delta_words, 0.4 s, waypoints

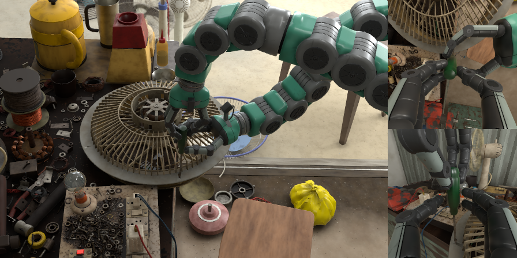R 4 975 1016, -87 -3 -49, -49 -3 87, 31, tips 0 -25 146, 12 24 147, -12 24 147. L 2 934 1012, -9 100 1, 99 9 9, 11, tips 0 13 144, 12 -16 146, -12 -13 146. Camera 1163, 2 67 74, 100 -3 0

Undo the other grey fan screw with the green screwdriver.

R right 0 open 1t500500500i500500500m500501500 L up 1 away 3 tipaway 2 ccw 50 tipright 1 close 11t500474486i500523489m500520491
